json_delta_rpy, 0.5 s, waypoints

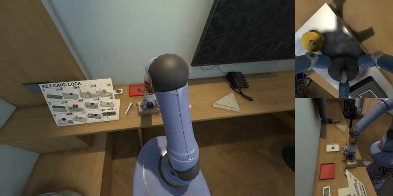R 455 68 67, 1 0 -100, 36 -93 1, 46, tips 0 -30 133, 27 16 133, -27 16 133. Camera 15 142 701, 62 -8 -78, -12 -99 0

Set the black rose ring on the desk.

{"arm": {"position": {"x": -0.2, "y": 0.1, "z": -5.2}, "grip": 0.19, "thumb": {"thumb_x": 0.0, "thumb_y": 0.0, "thumb_z": -0.2}, "index": {"index_x": -6.8, "index_y": -4.3, "index_z": -2.5}, "middle": {"middle_x": 4.4, "middle_y": -2.8, "middle_z": -1.9}}}
